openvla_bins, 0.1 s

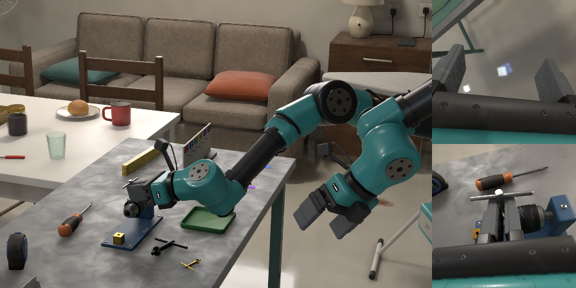R -192 113 1710, -90 15 41, 35 -30 89, 7. L 195 147 1338, -59 68 43, 73 24 64, 94. Camera 789, 2 -94 -33

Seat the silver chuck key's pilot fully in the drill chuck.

128 128 128 128 126 128 0 128 128 128 128 128 128 255
